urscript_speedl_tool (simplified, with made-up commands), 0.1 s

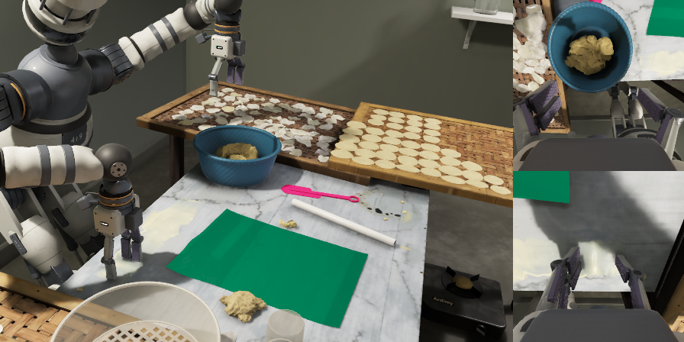R -234 631 776, 0 100 1, -34 1 -94, 60. L -58 395 1225, 0 100 0, -37 0 -93, 120. Camera 1369, 3 46 89, 100 -7 0

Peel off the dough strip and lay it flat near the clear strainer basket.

right: speedl(in_tool([0.000, 0.011, 0.010, 0.00, 0.00, 0.00]), a=5)
right: rq_move(128)
left: speedl(in_tool([0.000, 0.000, 0.000, 0.00, 0.00, 0.00]), a=5)
left: rq_move(0)
